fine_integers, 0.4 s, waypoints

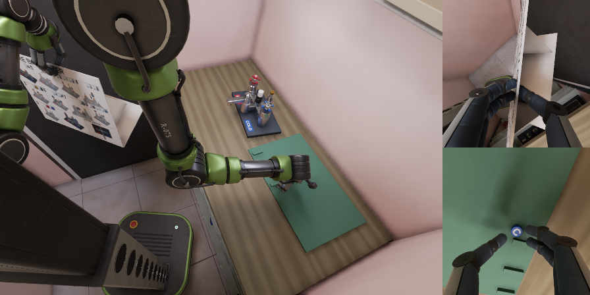R 203 -633 896, 0 1 -100, -73 69 0, 30, tips 0 -24 145, 12 23 147, -12 23 147. L 406 223 1197, -4 29 -96, 94 -32 -13, 0, tips 0 7 144, 12 -6 146, -12 -7 146. Base. Camera -175 -321 1671, 56 -4 -82, 5 -100 8
20286,-63345,89605,-12387,28842,71,2999,0,-2410,14537,1152,2266,14677,-1152,2333,14683,40586,22309,119698,-23574,-16491,-1962,0,0,730,14447,1152,-602,14551,-1151,-682,14583,0,0,0

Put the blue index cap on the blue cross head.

20241,-63356,87446,-12581,28773,85,3003,0,-2417,14533,1151,2276,14671,-1152,2346,14611,40580,22269,119814,-23580,-16498,-1976,0,0,-1735,12991,1152,1790,13063,-1152,1662,13236,-1,-6,-2
